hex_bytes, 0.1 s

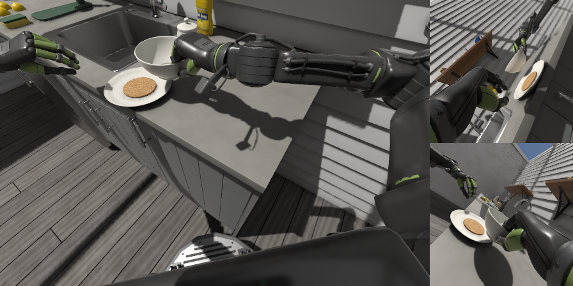R -91 249 416, -48 77 42, -59 -64 50, 0, tips 16 40 124, 21 53 126, 4 51 124, -13 55 121, -27 65 109. L -392 260 450, 63 62 47, -71 71 1, 15, tips 15 -32 124, 24 -61 126, 6 -62 125, -10 -40 66, -21 -39 60. Camera 342, 0 80 59, 100 0 0

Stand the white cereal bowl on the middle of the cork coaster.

89A89D89B8028297D2FFF800800800800800800800800800800800800800800800800800800800800800D77800800800800800800800800800800800800800800800
